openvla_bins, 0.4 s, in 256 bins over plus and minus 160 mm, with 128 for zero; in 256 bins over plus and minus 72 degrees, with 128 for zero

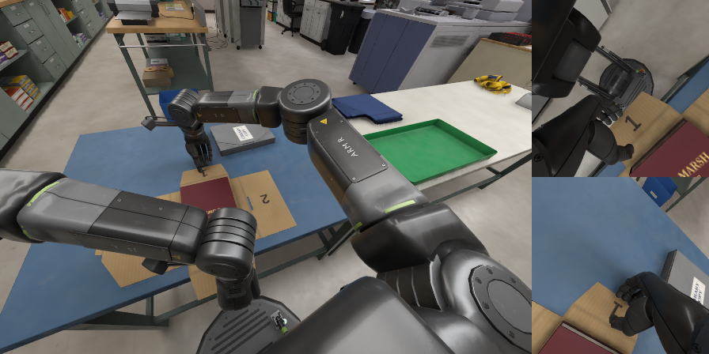R -234 -36 624, 11 90 42, -35 -36 86, 35, tips 15 25 125, 21 74 126, 4 76 127, -12 70 122, -28 72 109. L -79 219 409, -14 15 98, -10 -99 13, 56, tips 15 -13 124, 21 -84 125, 4 -84 126, -12 -81 122, -28 -83 109. Base. Camera 490, 6 -65 -76

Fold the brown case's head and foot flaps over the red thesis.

130 119 112 118 130 126 56 128 128 128 128 124 127 128 123 127 128 128 128 128 128 128 127 113 116 138 127 130 109 128 128 128 128 131 128 128 129 127 128 128 128 128 128 128 128 128 128
